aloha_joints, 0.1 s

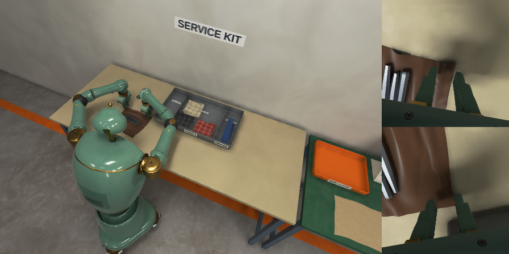R joints 109 1 -78 68 130 -127 -155, 583 30 36, 0 -1 -100, 100 -6 0, 28. L joints 109 41 -81 90 134 -124 -1, 596 230 34, 0 0 -100, 100 -7 0, 26. Torso joints 151. Base. Camera -352 -580 1287, 60 17 -78, 36 -93 7
[1.911, 0.718, -1.415, 1.576, 2.334, -2.163, -0.025, 0.24, 1.896, 0.012, -1.369, 1.191, 2.277, -2.213, -2.698, 0.25, 0.151, 0.000, 0.000, 0.000]

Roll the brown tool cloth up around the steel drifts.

[1.894, 0.714, -1.412, 1.573, 2.313, -2.150, -0.035, 0.24, 1.877, 0.014, -1.367, 1.192, 2.253, -2.203, -2.708, 0.25, 0.151, 0.000, 0.000, 0.000]
